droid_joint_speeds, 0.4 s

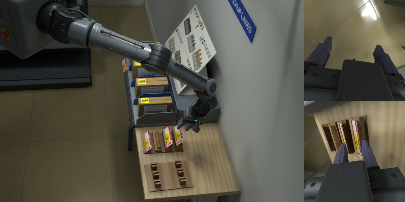R joints 69 64 -124 46 -50 48 39, 344 -622 118, -9 38 -92, 67 -66 -34, 33. L joints 21 0 18 79 -35 -101 18, 537 315 154, 0 0 -100, 0 -100 0, 94. Torso joints 641. Base. Camera -671 -1137 1397, 58 40 -71, 62 -78 7

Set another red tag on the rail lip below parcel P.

[-0.14, -0.03, 0.07, -0.02, 0.11, -0.01, 0.06, 0.64, 0.00, 0.00, 0.00, 0.00, 0.00, 0.00, 0.00, 0.00, 0.000, 0.000, 0.000, 0.000]
